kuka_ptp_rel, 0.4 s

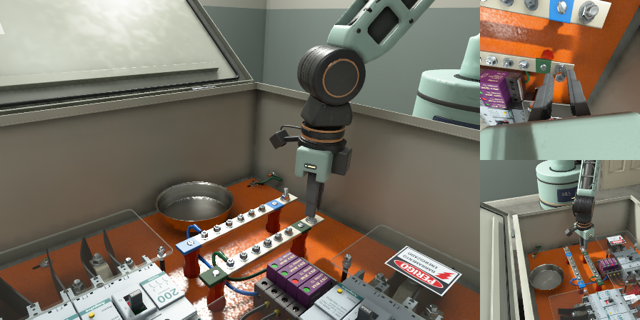R joints -11 63 -25 87 37 39 38, 636 -59 707, 0 0 -100, -94 -35 0, 19. Torso joints 92. Camera 1042 218 1005, -61 -69 -39, -76 65 2

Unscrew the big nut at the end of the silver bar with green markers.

PTP_REL {A1 -1.11, A2 0.54, A3 -1.77, A4 -0.12, A5 2.02, A6 0.92, A7 8.84}
GRIP(8.4)
